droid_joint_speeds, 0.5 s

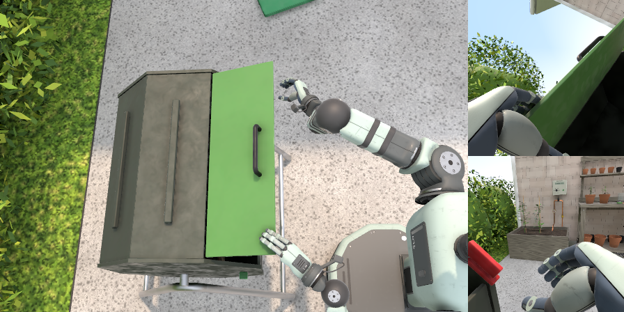R joints 109 23 -24 102 30 51 108, 459 -599 900, 78 -24 -58, -17 -97 17, 33, tips 13 15 104, 17 61 105, 3 61 105, -10 60 102. L joints 103 30 48 129 -49 50 -112, 488 -42 1069, 64 -47 -61, -45 42 -79, 81, tips 13 10 103, 18 -89 104, 3 -90 105, -11 -90 102. Torso joints 742. Camera 477 143 2286, 10 -34 -94, -99 -2 -10

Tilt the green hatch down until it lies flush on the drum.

[-0.02, 0.01, 0.02, -0.01, 0.02, 0.00, 0.01, 0.51, 0.001, 0.004, 0.000, 0.000, 0.000, 0.000, 0.000, 0.000, 0.000, 0.000, 0.007, 0.000, -0.53, -0.09, -0.22, -0.34, -0.39, -0.51, -0.36, 0.00, 0.000, 0.000, 0.000, 0.000, 0.000, 0.000, 0.000, 0.000, 0.000, 0.000, 0.000, 0.000, 0.006]
